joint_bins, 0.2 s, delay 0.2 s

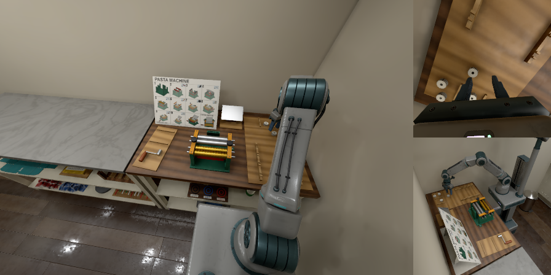R joints 5 43 -16 81 13 59 123, 635 -154 78, -1 0 -100, -55 83 1, 44. Torso joints 509. Base. Camera 1 161 658, 65 9 -75, 14 -99 0

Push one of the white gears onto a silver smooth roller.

130 131 128 124 129 129 128 103 128 128 128 128
